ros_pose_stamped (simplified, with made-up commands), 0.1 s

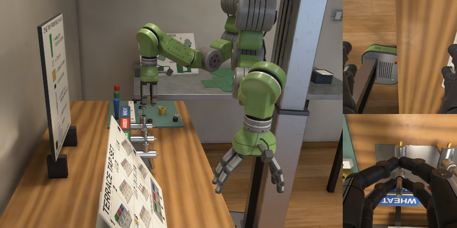R 419 84 182, 0 0 -100, -23 97 -1, 0, tips 18 -7 146, 18 6 146, -18 10 147, -18 -12 148. L 115 596 188, 0 0 -100, 99 13 0, 126, tips 18 74 147, 18 -74 147, -18 -74 147, -18 74 147. Base. Camera 278 1280 648, 4 -92 -39, -100 -6 4
right_pose: {position: {x: 0.4186, y: 0.0837, z: 0.1817}, orientation: {x: -0.114, y: 0.993, z: -0.003, w: 0.002}}
right_gripper: {position: 0.0000}
right_thumb: {thumb_x: 0.0184, thumb_y: -0.0073, thumb_z: 0.1460}
right_index: {index_x: 0.0184, index_y: 0.0059, index_z: 0.1461}
right_middle: {middle_x: -0.0184, middle_y: 0.0097, middle_z: 0.1474}
right_ring: {ring_x: -0.0184, ring_y: -0.0116, ring_z: 0.1476}
left_pose: {position: {x: 0.1148, y: 0.5962, z: 0.1883}, orientation: {x: -0.659, y: -0.752, z: 0.000, w: 0.001}}
left_gripper: {position: 0.1261}
left_thumb: {thumb_x: 0.0184, thumb_y: 0.0740, thumb_z: 0.1466}
left_index: {index_x: 0.0184, index_y: -0.0741, index_z: 0.1465}
left_middle: {middle_x: -0.0184, middle_y: -0.0741, middle_z: 0.1465}
left_ring: {ring_x: -0.0184, ring_y: 0.0741, ring_z: 0.1465}
base: {forward: 0.0000, left: 0.0000, turn_left: 0.000}

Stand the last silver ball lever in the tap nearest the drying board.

right_pose: {position: {x: 0.4184, y: 0.0843, z: 0.1710}, orientation: {x: -0.123, y: 0.992, z: -0.012, w: 0.005}}
right_thumb: {thumb_x: 0.0184, thumb_y: -0.0047, thumb_z: 0.1449}
right_index: {index_x: 0.0184, index_y: 0.0019, index_z: 0.1443}
right_middle: {middle_x: -0.0184, middle_y: 0.0019, middle_z: 0.1440}
right_ring: {ring_x: -0.0184, ring_y: -0.0038, ring_z: 0.1443}
left_pose: {position: {x: 0.1151, y: 0.5963, z: 0.1883}, orientation: {x: -0.659, y: -0.752, z: 0.000, w: 0.000}}
base: {forward: 0.0001, left: 0.0001, turn_left: 0.000}
